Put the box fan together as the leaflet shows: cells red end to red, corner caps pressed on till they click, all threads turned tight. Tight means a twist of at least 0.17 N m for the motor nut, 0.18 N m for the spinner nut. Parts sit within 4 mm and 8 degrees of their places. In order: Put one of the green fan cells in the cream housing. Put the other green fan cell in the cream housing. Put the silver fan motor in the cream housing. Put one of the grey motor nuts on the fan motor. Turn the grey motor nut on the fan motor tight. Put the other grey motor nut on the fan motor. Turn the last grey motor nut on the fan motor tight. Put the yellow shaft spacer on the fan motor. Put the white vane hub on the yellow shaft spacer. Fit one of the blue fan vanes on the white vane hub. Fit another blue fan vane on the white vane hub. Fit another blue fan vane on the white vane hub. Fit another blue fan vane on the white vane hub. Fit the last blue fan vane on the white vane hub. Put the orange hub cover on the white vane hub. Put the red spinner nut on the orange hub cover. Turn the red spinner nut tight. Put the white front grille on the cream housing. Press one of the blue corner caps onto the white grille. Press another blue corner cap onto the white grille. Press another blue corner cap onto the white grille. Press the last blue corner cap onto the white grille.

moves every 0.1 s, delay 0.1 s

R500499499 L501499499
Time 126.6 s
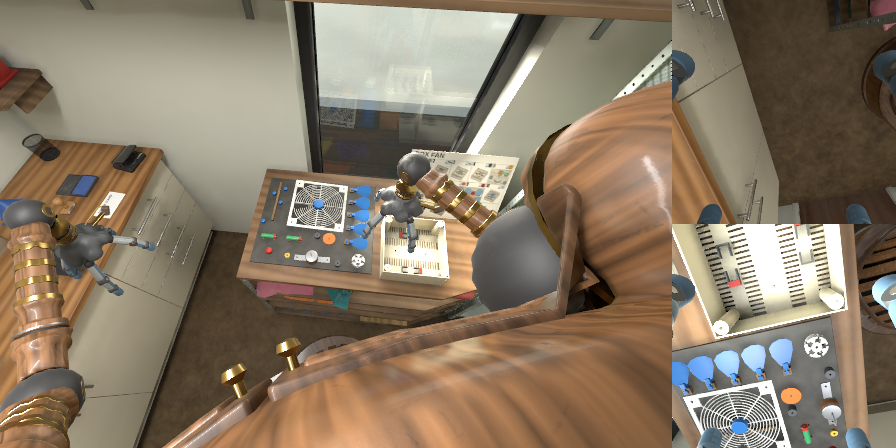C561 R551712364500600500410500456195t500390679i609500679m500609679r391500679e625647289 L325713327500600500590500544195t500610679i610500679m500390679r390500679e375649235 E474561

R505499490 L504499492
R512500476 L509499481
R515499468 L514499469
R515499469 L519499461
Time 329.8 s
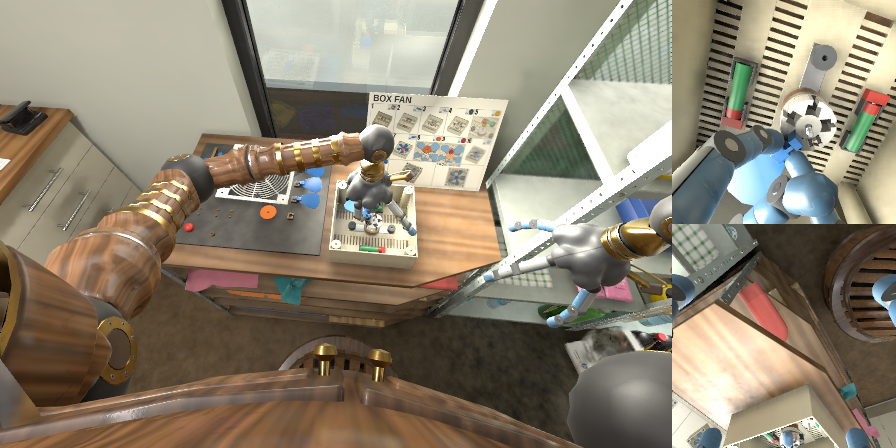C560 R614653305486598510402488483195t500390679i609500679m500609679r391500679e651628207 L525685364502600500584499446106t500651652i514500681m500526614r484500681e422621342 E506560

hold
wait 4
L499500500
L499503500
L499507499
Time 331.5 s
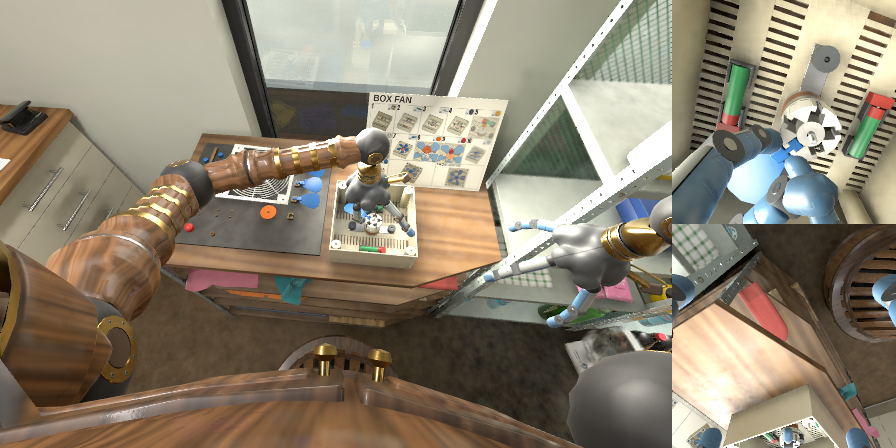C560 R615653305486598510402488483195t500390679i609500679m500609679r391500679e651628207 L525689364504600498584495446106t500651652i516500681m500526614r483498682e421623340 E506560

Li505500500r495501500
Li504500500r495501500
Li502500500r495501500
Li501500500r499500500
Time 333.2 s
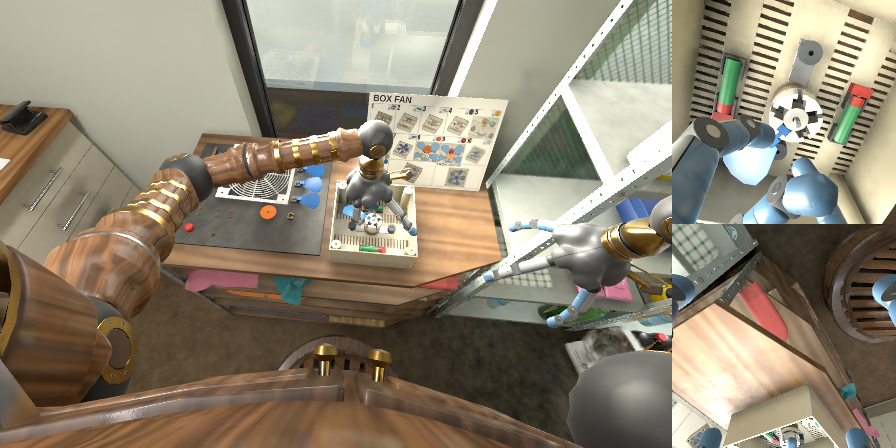C560 R614653305486598510402488483195t500390679i609500679m500609679r391500679e651628207 L525682361501600494584496446106t500651652i524500679m500526614r476500679e421621342 E506560

L497502489496500502500
L499506495
L499507498
L499506499
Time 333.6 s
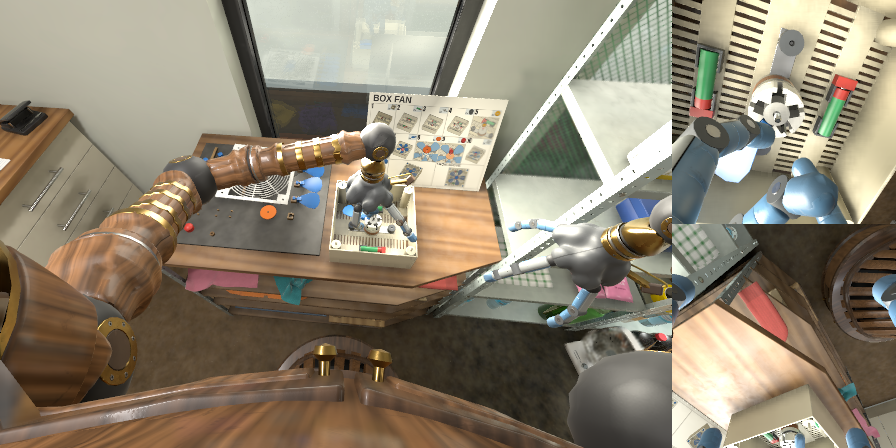C560 R614653305486598510402488483195t500390679i609500679m500609679r391500679e651628207 L524684357499599490584495446106t500651652i524500679m500526614r475500679e423622342 E506560

L499506499e502499501
L499506499
Li502500501
Li504500503
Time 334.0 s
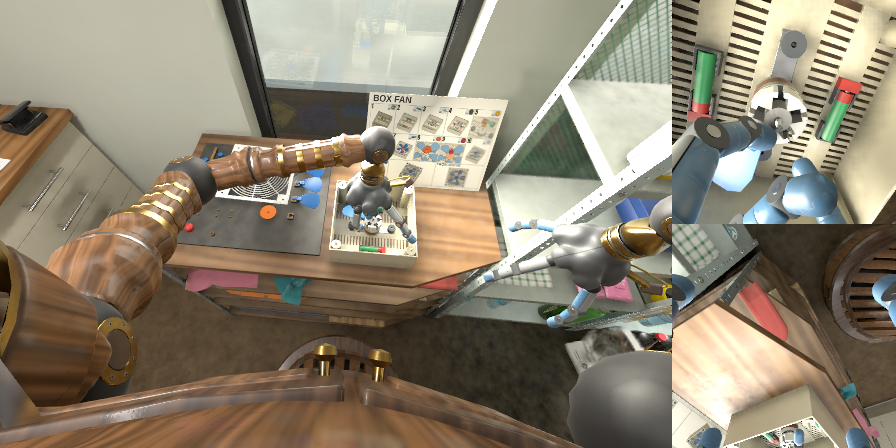C560 R614653305486598510402488483195t500390679i609500679m500609679r391500679e651628208 L524686357499599490584495446106t500651652i522500677m500526614r475500679e423622342 E506560

Li506500504
Li508499504
L498501498i510499505
L498496499i512499505
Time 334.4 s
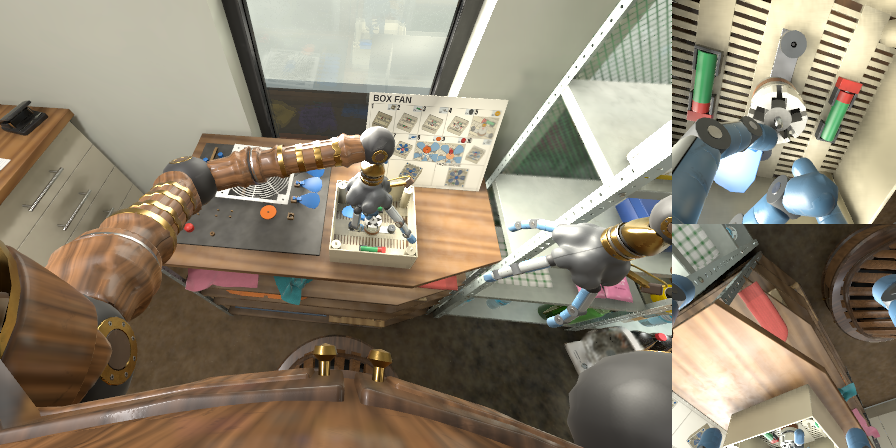C560 R614653305486598510402488483195t500390679i609500679m500609679r391500679e651628208 L524686357499599490584495445106t500651652i522500678m500526614r475500679e423622342 E506560

L499490501i512499505
L500489506502500499500
L501492512504500497500i497500498
L502495514505500496500i493500497
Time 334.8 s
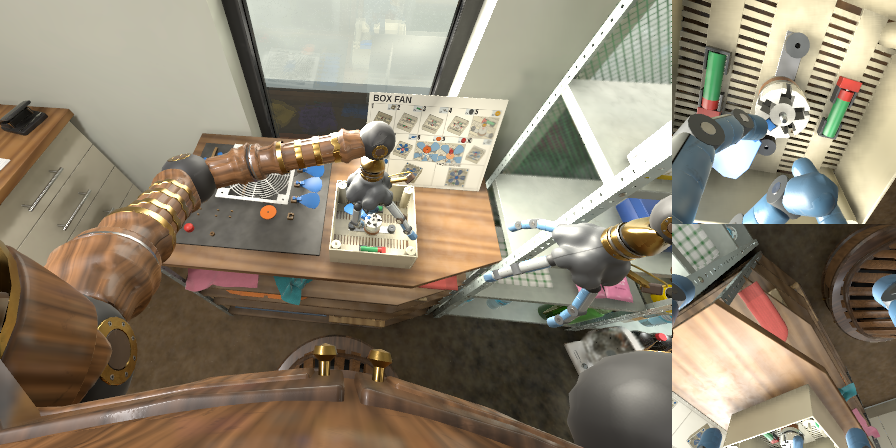C560 R614653305486598510402488483195t500390679i609500679m500609679r391500679e651628207 L524683359500600492584495445106t500651652i534499683m500526614r475500679e422621342 E506560

L501496513505500497500i492501497
L500497508504500498500
hold
L499500499
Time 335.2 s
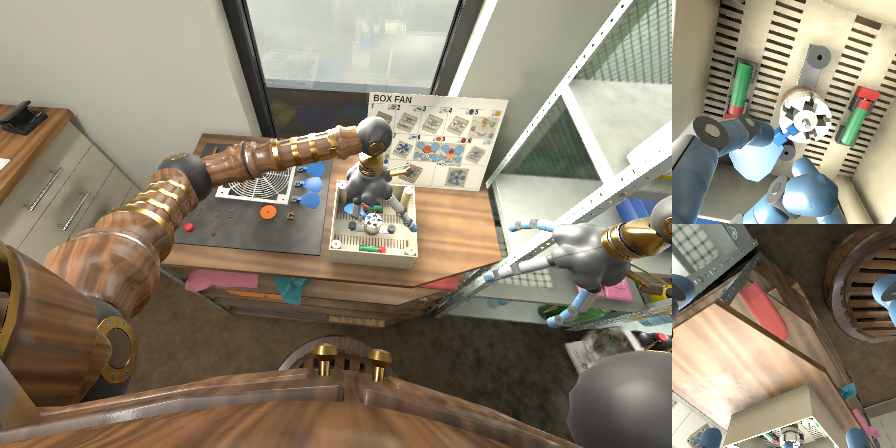C560 R614653305486599510402488483195t500390679i609500679m500609679r391500679e651628207 L525681364504600498583495445106t500651652i526500679m500526614r475500679e421620342 E506560

hold
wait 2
L499491499e500493504
L498483499500501500500
L492484502500509500500
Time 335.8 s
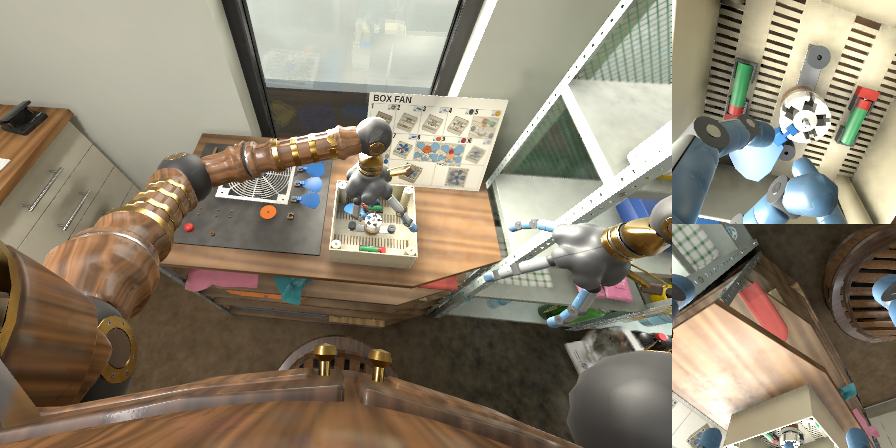C560 R614653305486598510402488483195t500390679i609500679m500609679r391500679e651628207 L525680364504600498583495445106t500651652i525500679m500526614r475500679e421619343 E506560

L484490505501520500500
L476494509501531501500e482481505
L471497511501538502500e479477506
L469498512501540501500e478477504
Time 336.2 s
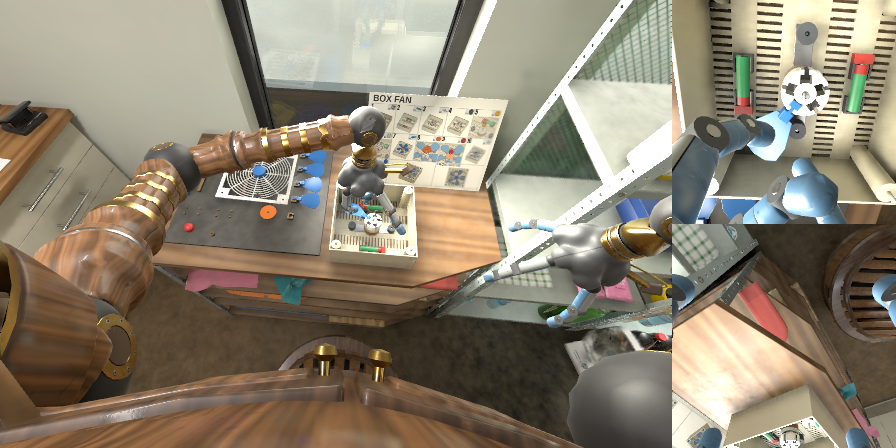C560 R614653305486598510402488483195t500390679i609500679m500609679r391500679e651628207 L519676367503600498564497423106t500651652i525500679m500526614r475500679e415613345 E506560

L469498511501541501500e478478502
L469497511500541502500e479477502
L469498511500541502500e481479501
L470498513500541502500e481480500
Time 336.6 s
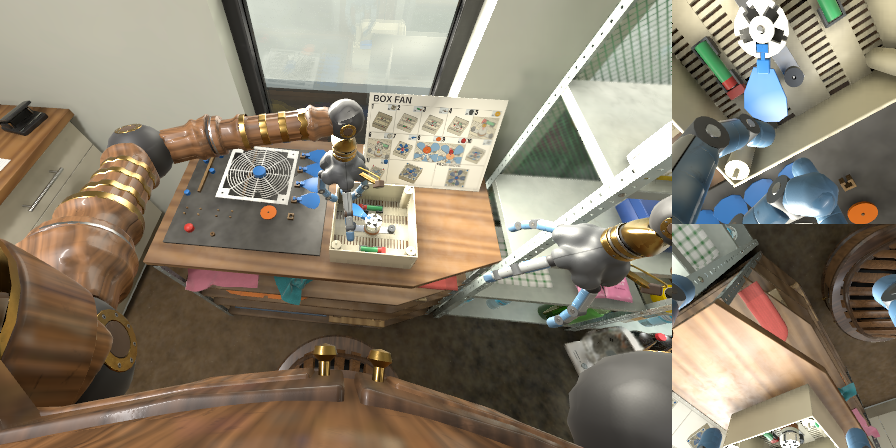C560 R615653305486598510402488483195t500390679i609500679m500609679r391500679e651628207 L505675372500600499505499400106t500651652i525500679m500526614r475500679e405603346 E506560

L469498512499541502500e482480499
L469497511499541502500e482480498
L469497511499541502500e483480498
L469498511498541502500e484479498
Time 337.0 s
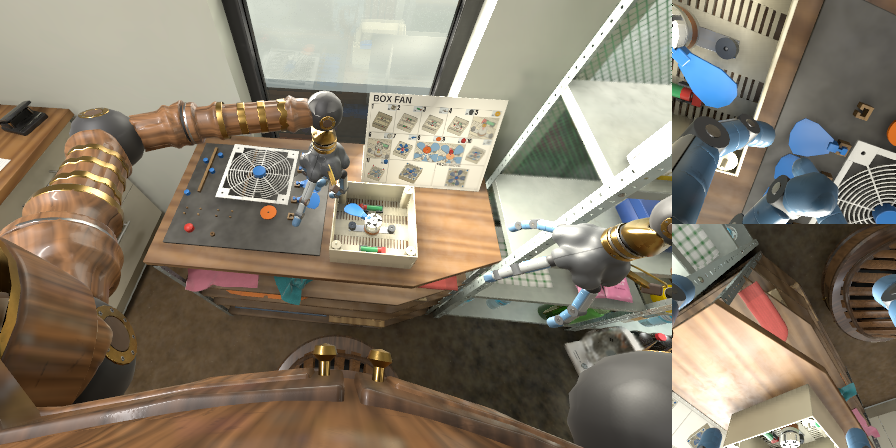C560 R615653305486598510402488483195t500390679i609500679m500609679r391500679e651628207 L492674377497600500444498417106t500651652i525500679m500526614r475500679e395594345 E506560

L469498512498541502500
L469498512498541502500
L470502511498539503500e487485496
L475516509498533502500e493494497
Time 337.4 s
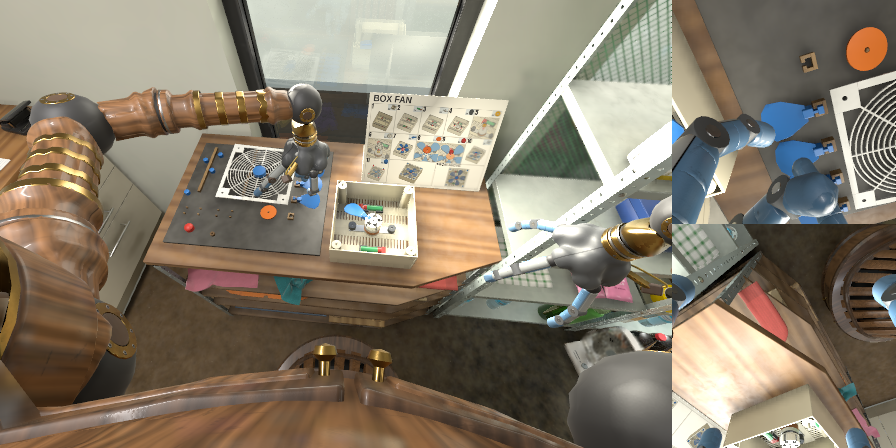C560 R615653305486598510402488483195t500390679i609500679m500609679r391500679e651628207 L478674383494600500405494468106t500651652i525500679m500526614r475500679e388586343 E506560

L481530506498525501500e499506498
L490533503499514501500
L496527501
L499515499501500500500
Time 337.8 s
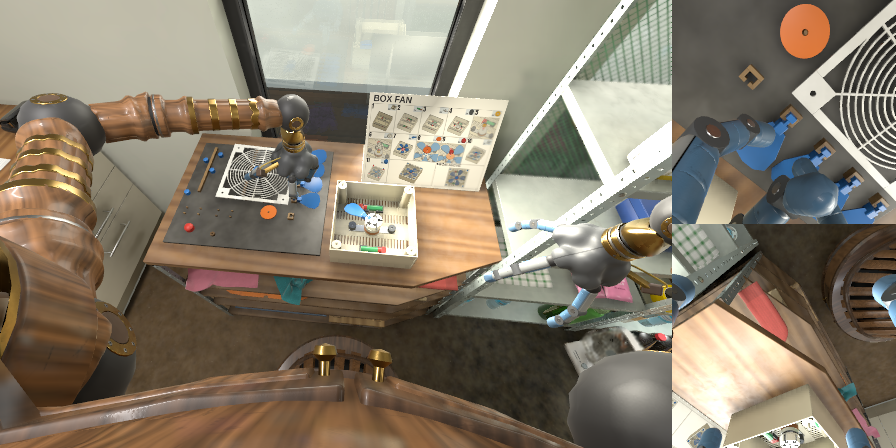C560 R615653305486599510402488483195t500390679i609500679m500609679r391500679e651628207 L470685386492600500401492507106t500651652i525500679m500526614r475500679e386586341 E506560

hold
hold
L499499499
L499501499
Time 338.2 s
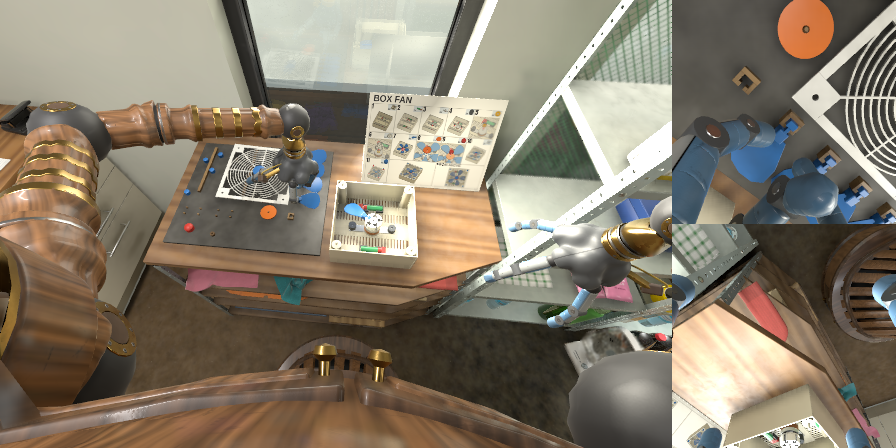C560 R615653305486598510402488483195t500390679i609500679m500609679r391500679e651628207 L470689386491600500401491507106t500651652i525500679m500526614r475500679e386589341 E506560

L499509500
L499517500500501500500
L499518499
L500514499
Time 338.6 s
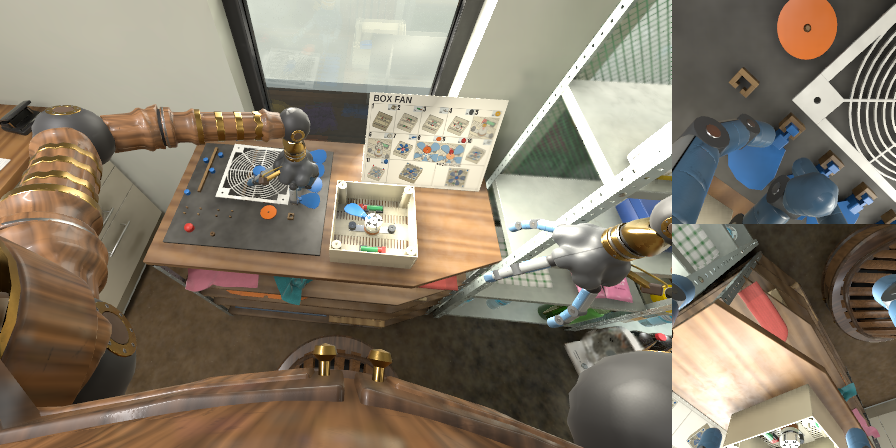C560 R615653305486599510402488483195t500390679i609500679m500609679r391500679e651628207 L469693386491600500401491508106t500651652i525500679m500526614r475500679e387591341 E506560

L499511499e504504501
L499508499
L499504499
hold
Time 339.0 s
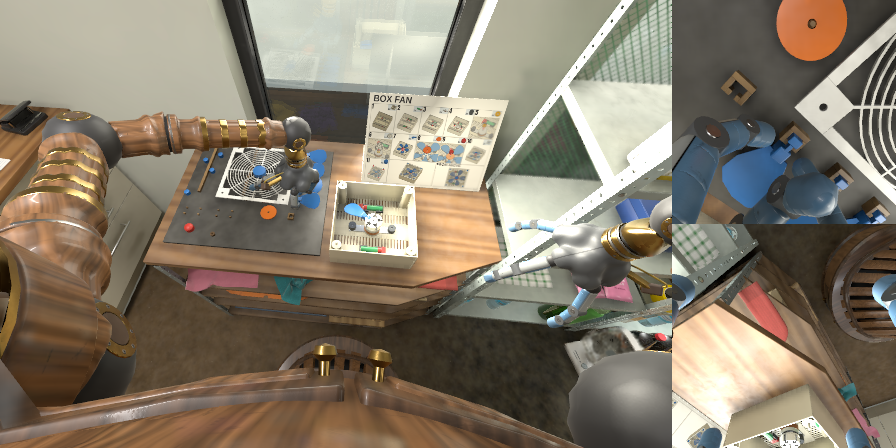C560 R615653305486599510402488483195t500390679i609500679m500609679r391500679e651628207 L470698386491600500401491508106t500651652i525500679m500526614r475500679e388594341 E506560

hold
hold
Li495500500r505500500
hold
Li495500500r505500500
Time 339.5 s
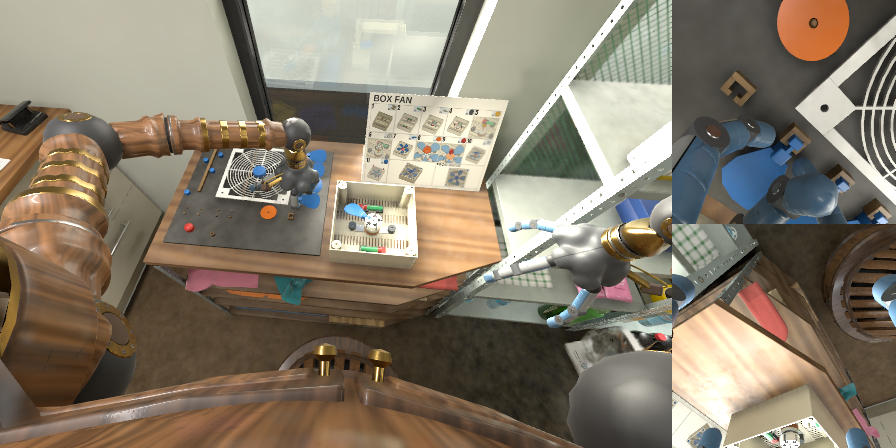C560 R615653305486598510402488483195t500390679i609500679m500609679r391500679e651628207 L470699386491600500401491508106t500651652i524500679m500526614r476500679e388594341 E506560

Li495500500r505500500
Li495500500r505500500
Li495500500r505500500
Li494500499r505500499
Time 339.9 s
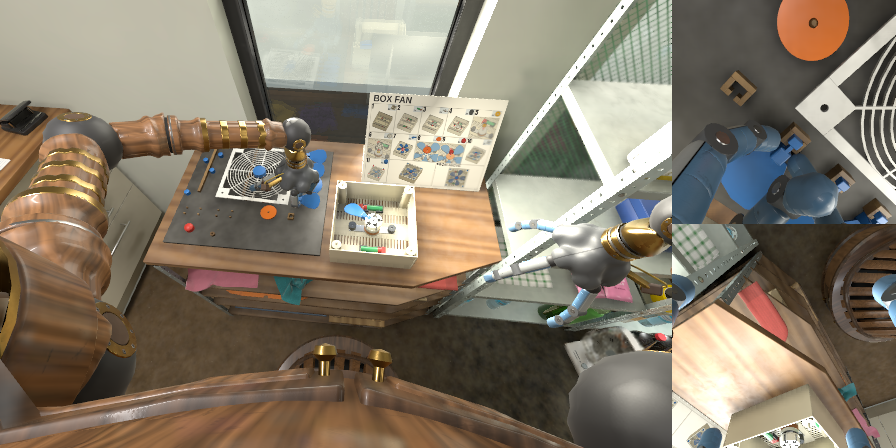C560 R615653305486598510402488483195t500390679i609500679m500609679r391500679e651628207 L470699386491600500401491508106t500651652i518500680m500526614r482500680e388594341 E506560

Li494499499r505500499
Li493499498r506500499
Li493499497
Lr507500498
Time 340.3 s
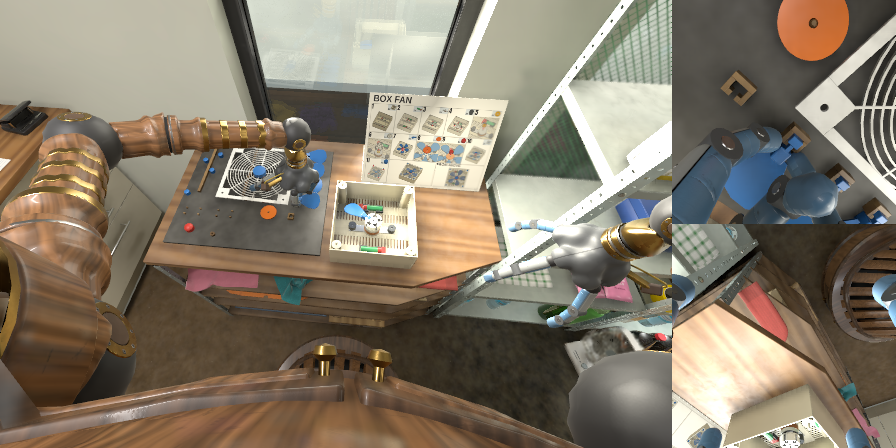C560 R615653305486598510402488483195t500390679i609500679m500609679r391500679e651628207 L470699386491600500401491508106t500651652i517500681m500526614r483500681e388594341 E506560

hold
L499499499
L499492499
L499483499
L499470499
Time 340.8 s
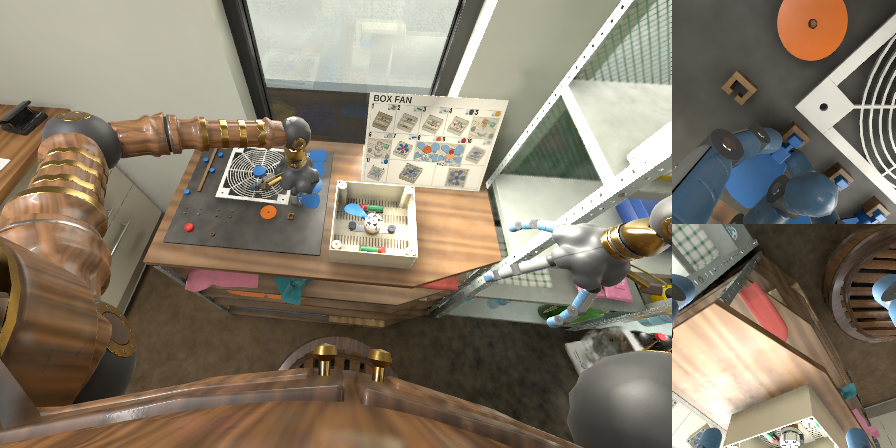C560 R615653305486599510402488483195t500390679i609500679m500609679r391500679e651628207 L470697386491600500401491508106t500651652i515500681m500526614r484500682e388593340 E506560

L502461498e497479504
L514457494500499500500r505499498e504478508
L528459488e513481512
L543474482499499499500e526493516
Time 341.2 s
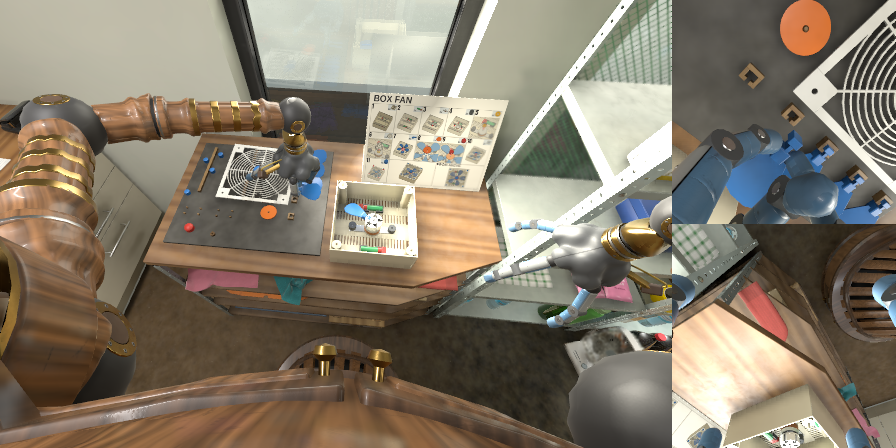C560 R615653305486599510402488483195t500390679i609500679m500609679r391500679e651628207 L472681385492600501401492507106t500651652i515499681m500526614r485500682e387585342 E506560

L553490478498498499500e537505518
L557498476498497499500e543509518
L557498477498498498500e544509516
L556498476499498498500e545509514
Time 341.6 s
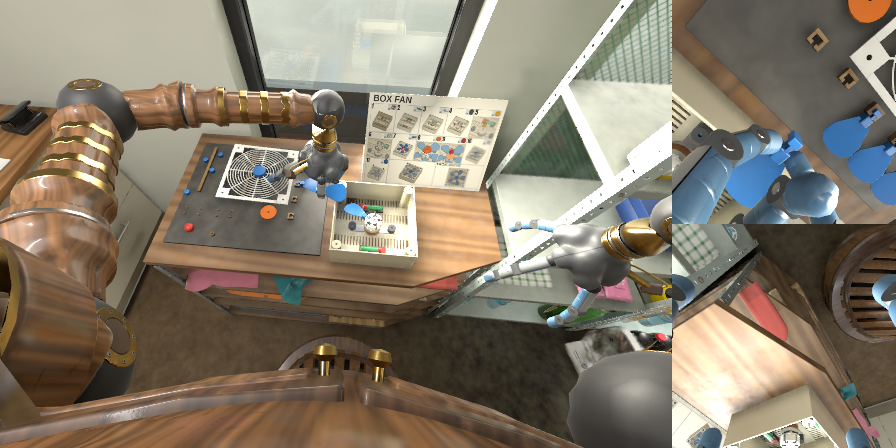C560 R615653305486599510402488483195t500390679i609500679m500609679r391500679e651628207 L494674377493600499400493504106t500651652i515499681m500526614r485500682e401584350 E506560

L556498476499498498500e547509512
L556497476499498498500e549508510
L555499476499498498500e550507508
L550506478499498498500
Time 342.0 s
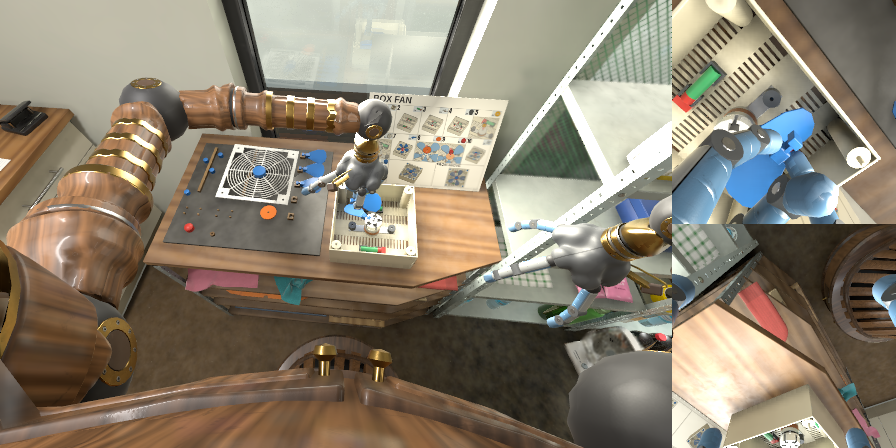C560 R615653305486599510402488483195t500390679i609500679m500609679r391500679e651628207 L520674366494600497400495501106t500651652i515499681m500526614r485500682e422588355 E506560

L541514482499498498500
L524521489
L508523495
L500515498
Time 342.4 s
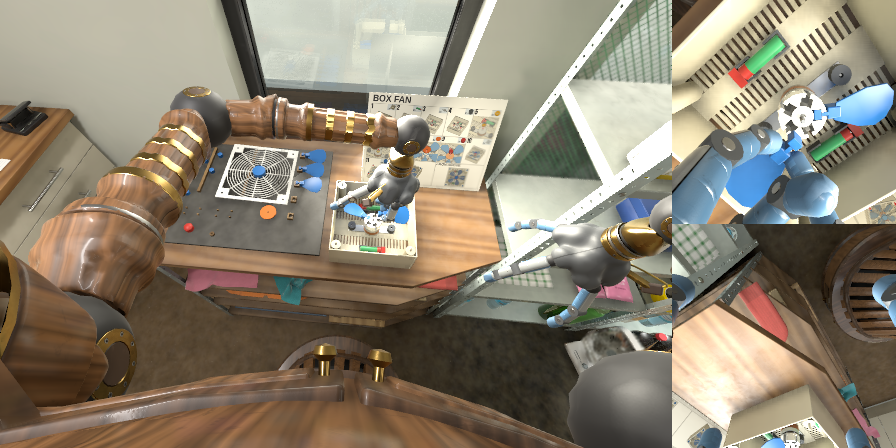C560 R614653305486599510402488483195t500390679i609500679m500609679r391500679e651628207 L538679359496600495400496498106t500651652i515499681m500526614r485499682e438593356 E506560

hold
hold
hold
L498501500500501497500
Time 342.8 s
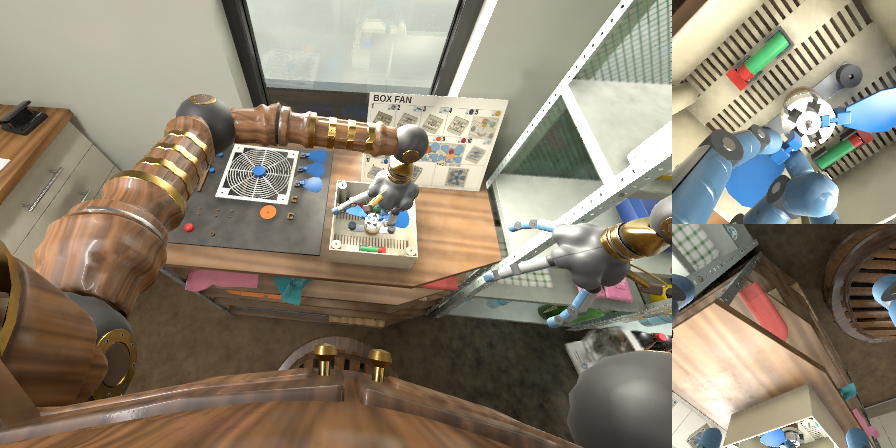C560 R614653305486599510402488483195t500390679i609500679m500609679r391500679e651628207 L539683359496600495400496498106t500651652i515499681m500526614r485499682e439596356 E506560

L496502501499501495500e490502499
L496502501e493501499
L497501500
L499501498
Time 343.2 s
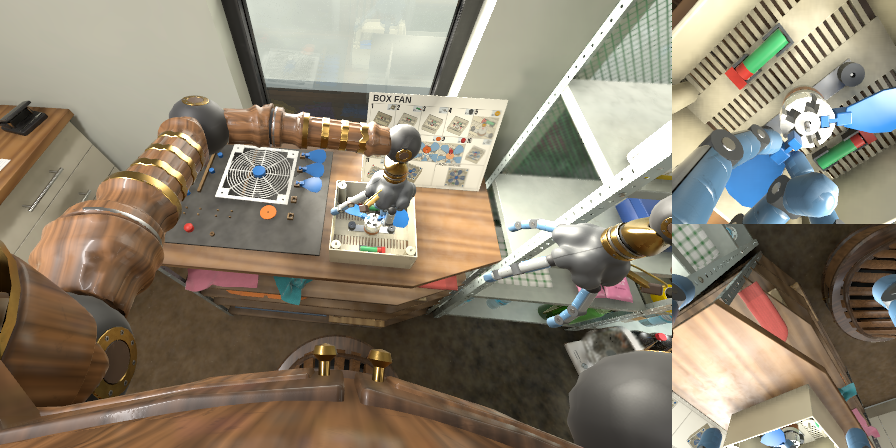C560 R614653305486598510402488483195t500390679i609500679m500609679r391500679e651628207 L539684359501600495400501499106t500651652i515499681m500526614r485499682e435596355 E506560

L500501499
L499501499
L498501499
hold
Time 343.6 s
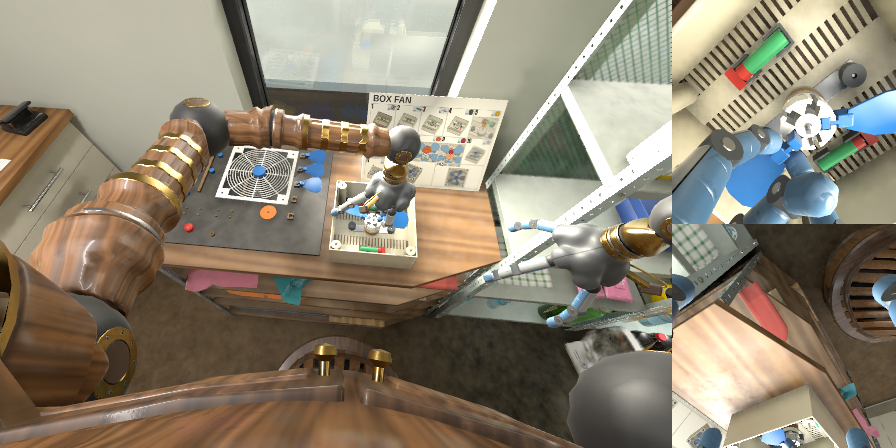C560 R614653305486598510402488483195t500390679i609500679m500609679r391500679e651628207 L538685359501600494400501499106t500651652i515499681m500526614r485499682e435597355 E506560

L499501500
hold
L499501499
hold
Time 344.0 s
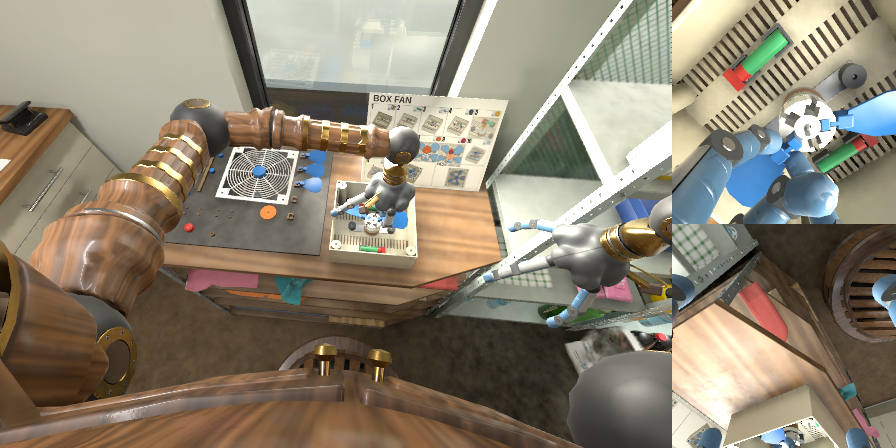C560 R614653305486598510402488483195t500390679i609500679m500609679r391500679e651628207 L538686359501600494400501499106t500651652i515499681m500526614r485499682e435598355 E506560

L499499499
hold
hold
L499503499
L499507499500500501500
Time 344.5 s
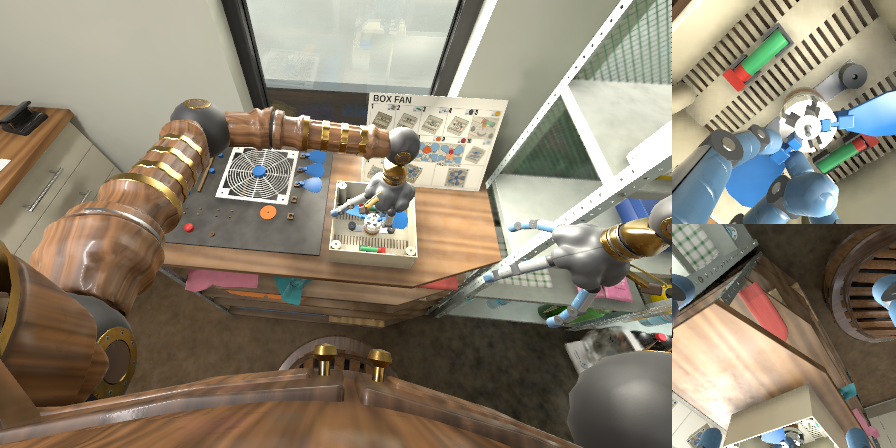C560 R614653305486598510402488483195t500390679i609500679m500609679r391500679e651628207 L538686359501600494400501499106t500652652i515499681m500526614r485499682e435598355 E506560

L500506499500500504500t500501500
L500505499500500505500t500502499
L500504499500500506500
L500503499500500506500t500498502r505501498
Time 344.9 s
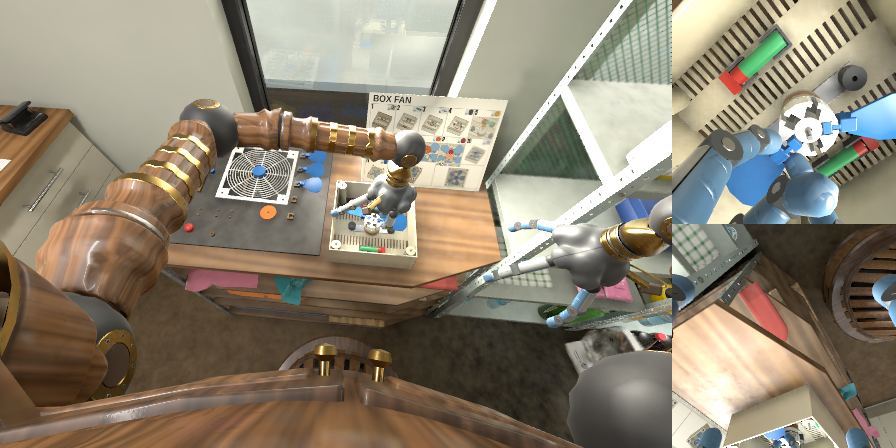C560 R614653305486599510402488483195t500390679i609500679m500609679r391500679e651628207 L539689359495600494400495499108t500653650i515499681m500526614r485499682e440598355 E506560

L500501499501500504500t500496504
Lt500497503
L498500499t500499500
Lt500501499
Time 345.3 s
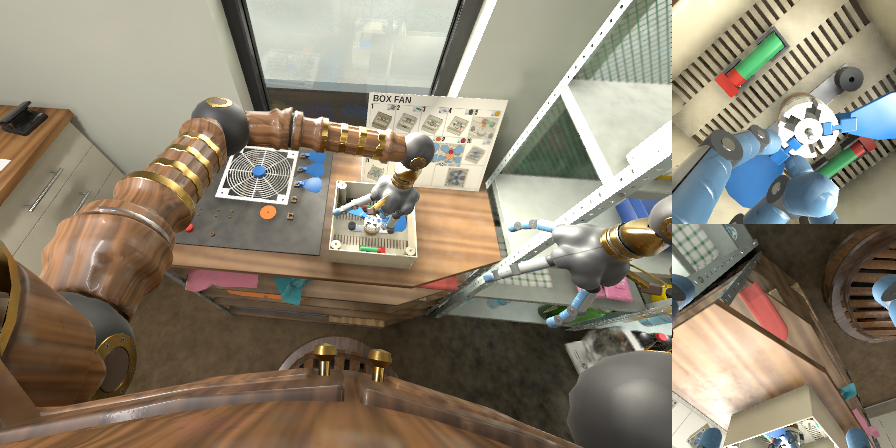C560 R614653305486598510402488483195t500390679i609500679m500609679r391500679e651628207 L539689359488599495401488499105t500650653i515499681m500526614r485499682e445597355 E506560

hold
Li505500501r495500501
hold
Li505500501r495500501
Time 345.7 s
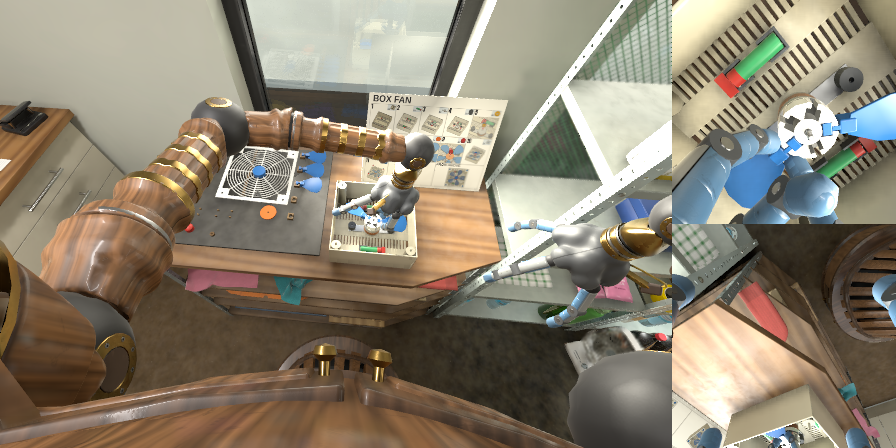C560 R614653305486598510402488483195t500390679i609500679m500609679r391500679e651628207 L539689359488599495401488499106t500651652i517498681m500526614r483498682e445597355 E506560

L499499499i504500500r495501500
Li504501500r495501501
Li505501500r495501500
Li505501500r495501500
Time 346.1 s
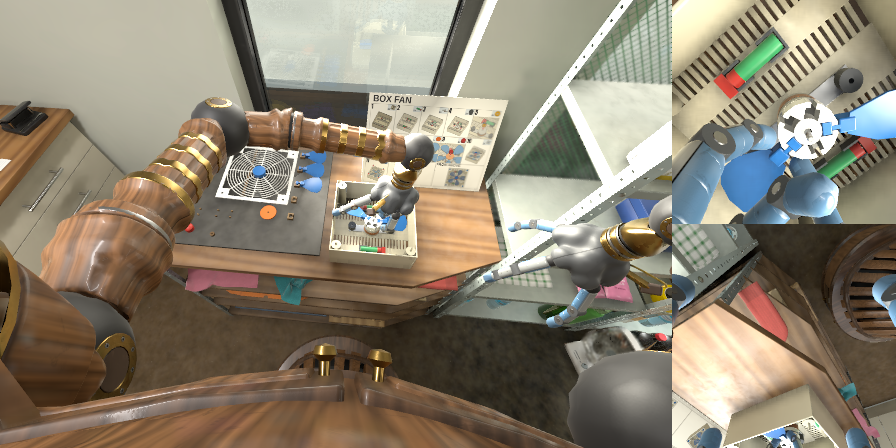C560 R614653305486598510402488483195t500390679i609500679m500609679r391500679e651628207 L539689359488599495401488499106t500651652i522499681m500526614r477499683e445597355 E506560

Lr495501500
Li501501499r496500500
Li499501498r498500499
hold
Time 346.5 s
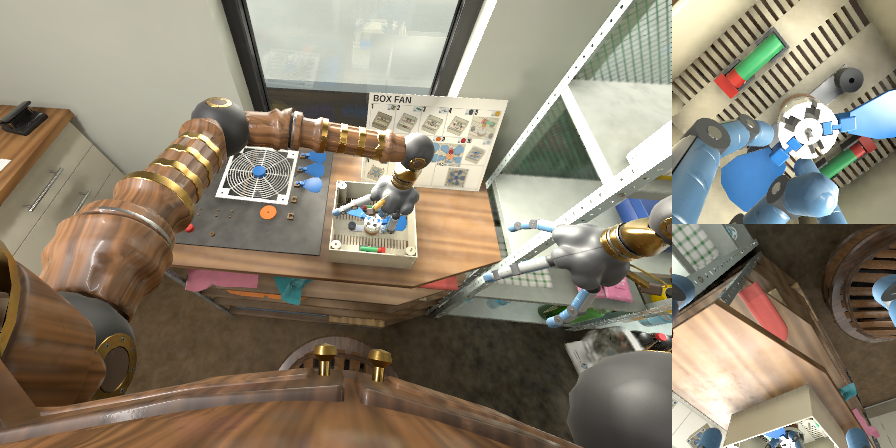C560 R614653305486598510402488483195t500390679i609500679m500609679r391500679e651628207 L539689359488599495401488499106t500651652i526500681m500526614r472500683e445597355 E506560

Lr501500498
Lr502500498
L499496499r503500498
L499488499
L498477500r501500499e499487504
L496464501e495479506
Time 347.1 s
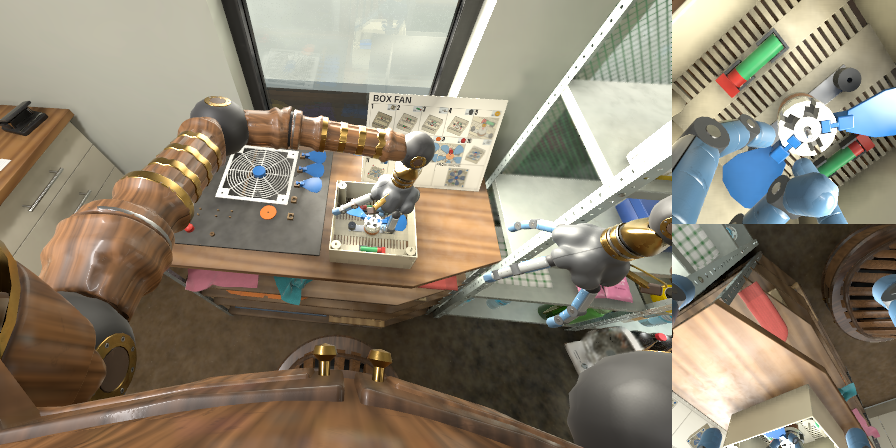C560 R614653305486598510402488483195t500390679i609500679m500609679r391500679e651628207 L539687359488599495401488499106t500651652i525500679m500526614r475500680e445596356 E506560

L487459507500501500500e488477506
L467471520e469483503
L450485531500502499500e454490499
L442493536501502499500e450492496
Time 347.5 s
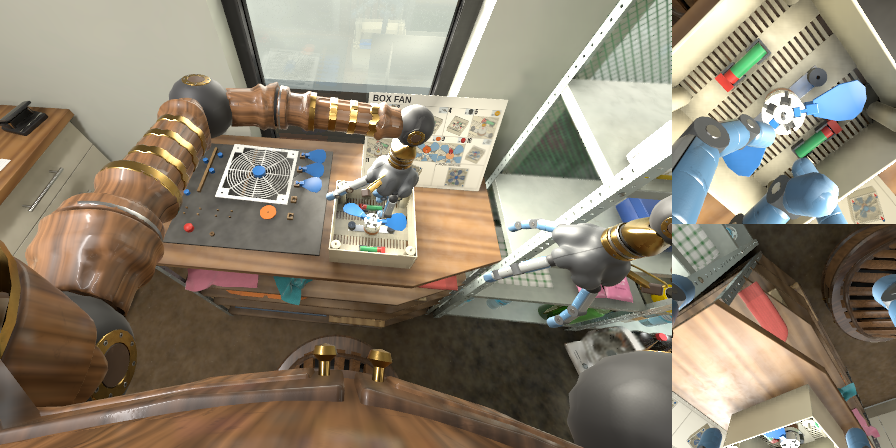C560 R614653305486598510402488483195t500390679i609500679m500609679r391500679e650628208 L531672364489599496401489500106t500651652i525500679m500526614r475500679e436587358 E506560

L442496536501502500500e454492494
L444497535501502500500e456492492
L444496536e458492490
L444496536501501500500e459493488
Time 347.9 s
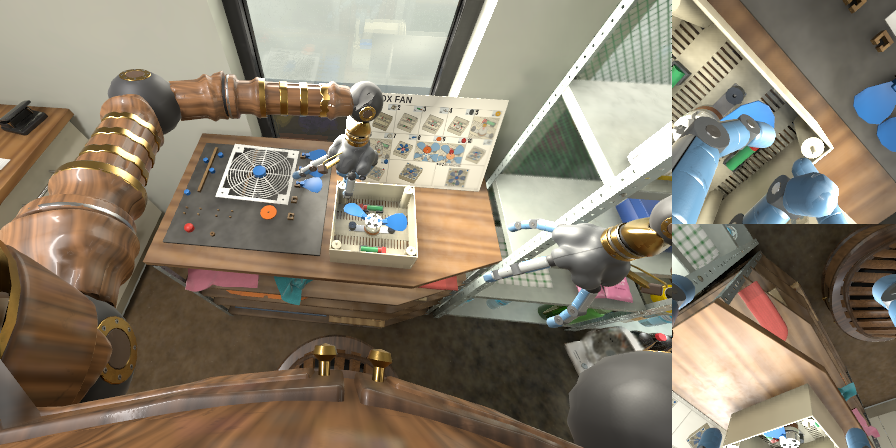C560 R615653305486598510402488483195t500390679i609500679m500609679r391500679e651628207 L507670380490599497401490504106t500651652i525500679m500526614r475500679e414583354 E506560

L444498535502502499500e464494488
L445505534502502500500e468499487
L451514531502501500500e477504489
L465528521501501500500e488512492
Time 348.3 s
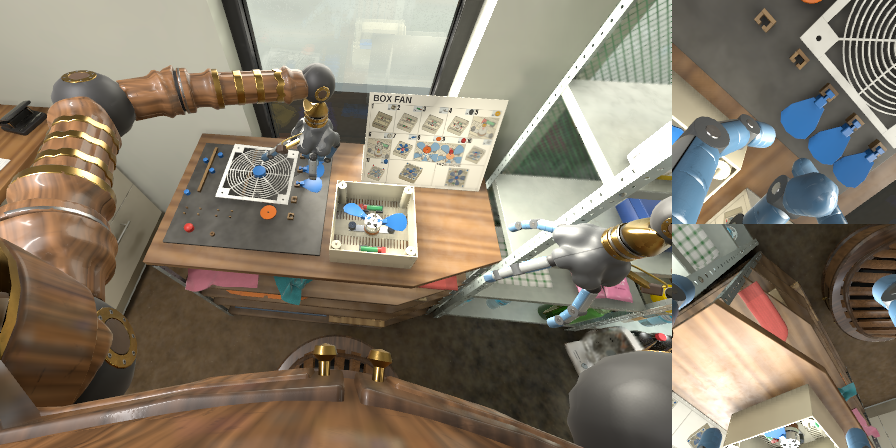C560 R615653305486598510402488483195t500390679i609500679m500609679r391500679e651628207 L482670396491600499401491506106t500651652i525500679m500526614r475500679e397581349 E506560

L478537513e497517495
L490536506
L497528501
L500515498
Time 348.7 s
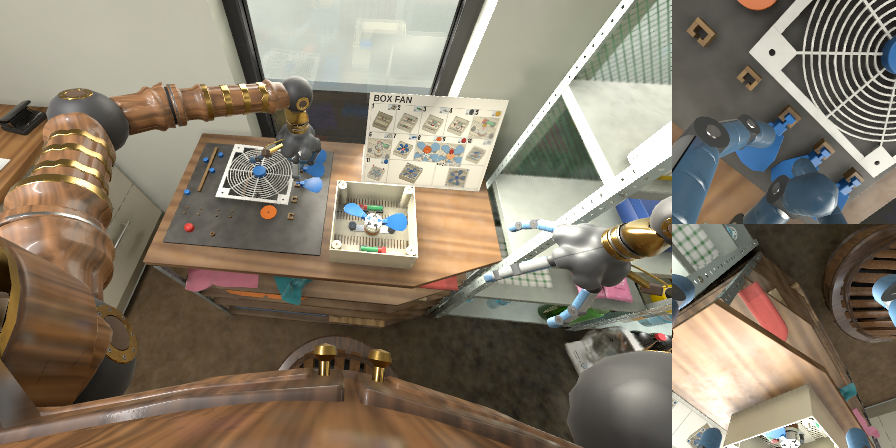C560 R615653305486599510402488483195t500390679i609500679m500609679r391500679e651628207 L471685403491600499401492507106t500651652i525500679m500526614r475500679e394587346 E506560

hold
hold
hold
L500509499501501500500
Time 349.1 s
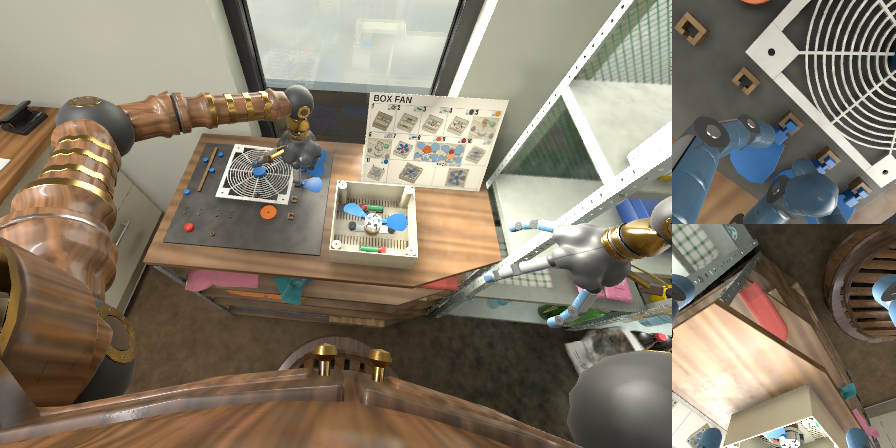C560 R615653305486598510402488483195t500390679i609500679m500609679r391500679e651628207 L471689403491600500401491507106t500651652i525500679m500526614r475500679e395590345 E506560

L500518499
L500518499
L499514500
L499511499
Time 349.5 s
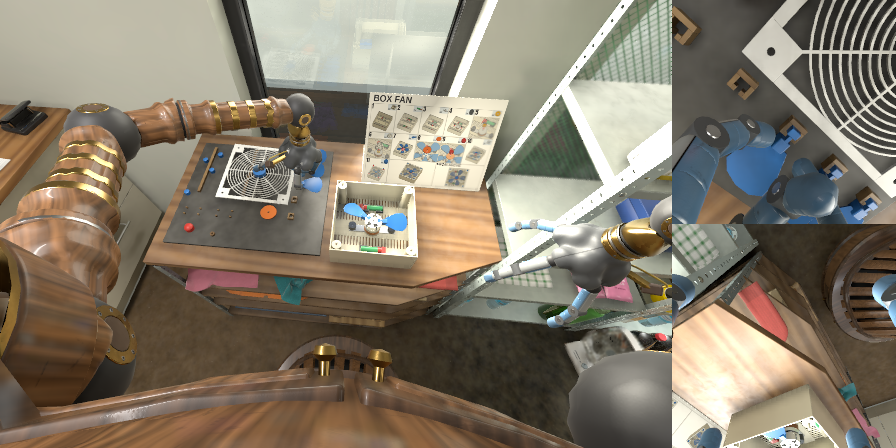C560 R615653305486599510402488483195t500390679i609500679m500609679r391500679e651628207 L471695403491600501401491508106t500651652i525500679m500526614r475500679e396593345 E506560

L499508498e504503501
L499504499
hold
hold
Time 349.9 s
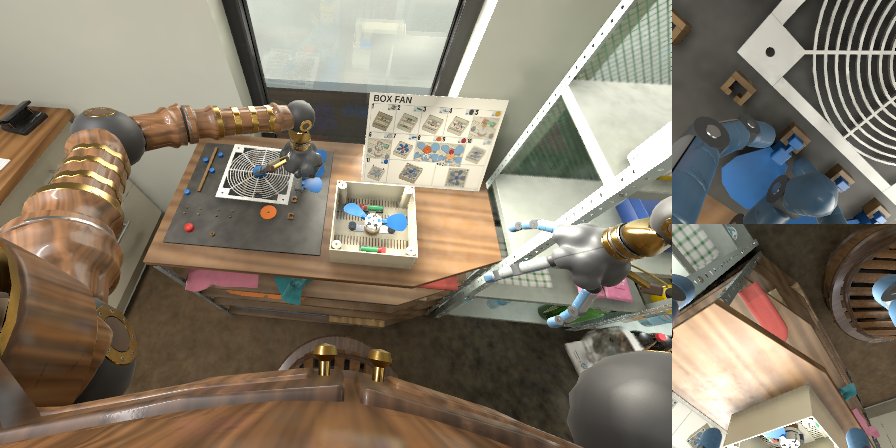C560 R615653305486599510402488483195t500390679i609500679m500609679r391500679e651628207 L471699403491600501401491508106t500651652i525500679m500526614r475500679e397595345 E506560

hold
Li495500500r505500500
hold
Li495500500r505500500
Li495500500r505500500
